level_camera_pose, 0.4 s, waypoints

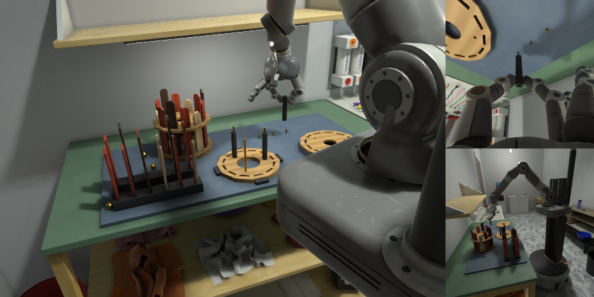R 194 362 1061, 16 91 37, -89 -4 46, 10, tips 0 -19 175, 30 113 166, 0 14 178, -30 110 169. Base. Camera 521, -3 46 89, 100 6 0
R548591515516591537411496546010t500500500i500500500m500500500r500500500 B500500500

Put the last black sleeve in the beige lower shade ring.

R537577497518592534415497552000t500511496i500492505m500484493
